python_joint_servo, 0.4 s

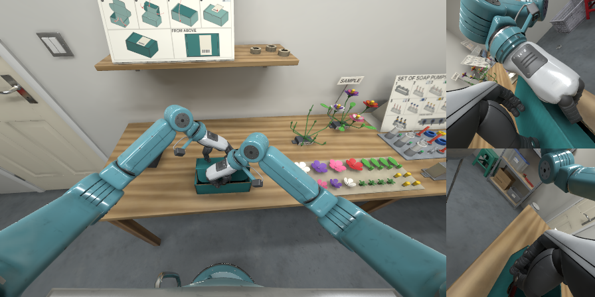R joints 43 14 -48 100 58 -81 -37, 414 18 91, 7 1 -100, -6 100 0, 0, tips 11 40 119, 21 47 124, 3 48 124. L joints 54 16 -45 89 65 -81 -37, 495 21 137, 5 0 -100, -9 100 -1, 50, tips 15 -14 124, 21 -79 125, 4 -79 125. Torso joints 311. Base. Head 0 48. Camera 145 0 585, 67 0 -74, 0 -100 0
right.servo_j([0.749, 0.246, -0.841, 1.753, 1.007, -1.405, -0.653])
right.gripper.move(0.000)
right.move_thumb(0.011, 0.040, 0.119)
right.move_index(0.021, 0.047, 0.124)
right.move_middle(0.003, 0.048, 0.124)
left.servo_j([0.947, 0.284, -0.781, 1.560, 1.137, -1.407, -0.642])
left.gripper.move(0.050)
left.move_thumb(0.015, -0.014, 0.124)
left.move_index(0.021, -0.079, 0.125)
left.move_middle(0.004, -0.079, 0.125)
torso.move(0.311)
base.move(0.000, 0.000, 0.000)
head.move(0.001, 0.836)

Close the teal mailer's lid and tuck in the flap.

right.servo_j([0.724, 0.267, -0.857, 1.799, 0.950, -1.366, -0.660])
right.move_thumb(0.011, 0.039, 0.120)
right.move_index(0.022, 0.048, 0.125)
right.move_middle(0.002, 0.052, 0.126)
left.servo_j([0.935, 0.284, -0.787, 1.552, 1.130, -1.394, -0.653])
left.move_thumb(0.016, -0.014, 0.124)
left.move_index(0.021, -0.080, 0.125)
head.move(0.000, 0.833)
